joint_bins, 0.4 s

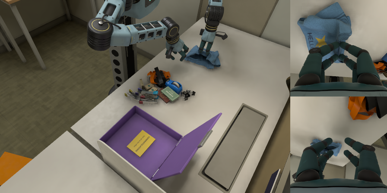R joints 78 83 -93 140 -98 58 54, 353 -183 872, 16 38 -91, -98 0 -17, 28, tips 19 -22 131, 19 22 131, -19 22 131, -19 -22 131. L joints 83 11 -96 83 -95 78 -17, 458 -32 833, 0 -6 -100, 0 -100 6, 0, tips 19 9 129, 19 -6 128, -19 -7 128, -19 8 129. Torso joints 652. Base. Camera 586 -1025 1563, -29 57 -77, 89 45 0

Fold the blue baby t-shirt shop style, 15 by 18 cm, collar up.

128 128 128 128 128 128 127 65 128 128 128 128 128 128 128 128 128 128 128 128 137 190 142 175 141 131 111 0 128 128 128 128 128 128 128 128 128 128 128 128 128 128 128 128
